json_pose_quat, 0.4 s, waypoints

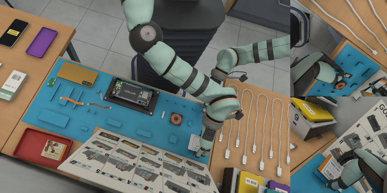R 584 7 62, 3 -1 -100, 93 -38 3, 53, tips 13 7 105, 18 72 105, 3 73 106. L 431 66 40, 86 -51 -6, 9 5 99, 0, tips 14 -35 104, 15 -44 105, 5 -38 52. Base. Camera 647 -244 724, -36 10 -93, 7 99 8
{"right": {"position": [0.584, 0.007, 0.062], "rotation": [0.011, 0.830, 0.558, 0.009], "gripper": 0.053, "thumb": [0.013, 0.007, 0.105], "index": [0.018, 0.072, 0.105], "middle": [0.003, 0.073, 0.106]}, "left": {"position": [0.431, 0.066, 0.040], "rotation": [0.611, 0.615, 0.386, 0.314], "gripper": 0.000, "thumb": [0.014, -0.035, 0.104], "index": [0.015, -0.044, 0.105], "middle": [0.005, -0.038, 0.052]}, "base": [0.000, 0.000, 0.000]}

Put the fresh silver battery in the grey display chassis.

{"right": {"position": [0.475, -0.111, 0.074], "rotation": [0.010, 0.830, 0.557, 0.008], "gripper": 0.038, "thumb": [0.014, 0.022, 0.103], "index": [0.018, 0.063, 0.105], "middle": [0.003, 0.066, 0.105]}, "left": {"rotation": [0.610, 0.616, 0.386, 0.315], "thumb": [0.016, -0.043, 0.101], "index": [0.016, -0.034, 0.101]}}
